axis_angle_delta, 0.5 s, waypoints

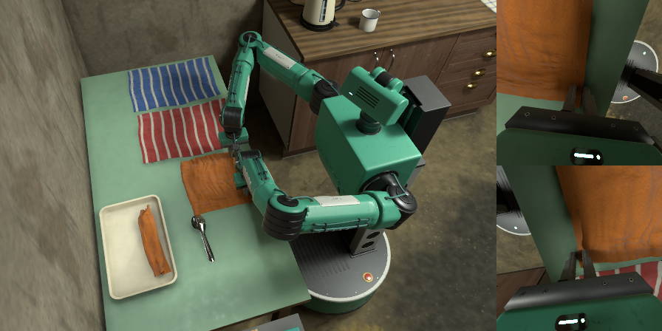R 429 -279 817, 0 2 -100, 100 -2 0, 14. L 427 -82 818, -2 -4 -100, -100 2 1, 14. Base. Camera 721 729 2139, -20 -56 -80, -95 31 2

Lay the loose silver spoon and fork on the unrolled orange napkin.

right position: -2.9 -0.1 0.5; rotation: -0.93 -0.23 -0.28 0.1
left position: -2.9 0.1 0.5; rotation: 0.26 -0.96 0.04 0.1
base: 0.0 0.0 0.0
